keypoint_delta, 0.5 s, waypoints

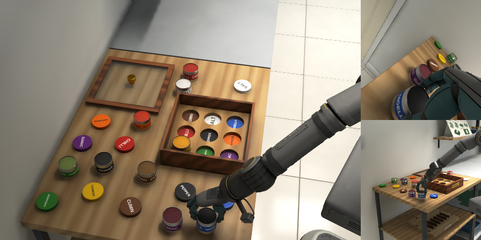R 60 1014 647, 0 100 0, -98 0 20, 45, tips 13 10 104, 18 68 105, 3 67 105. Base. Camera 1887, 0 72 70, 100 1 0

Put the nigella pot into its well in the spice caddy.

R523436580486500511513500488t502522496i499485498m500492499
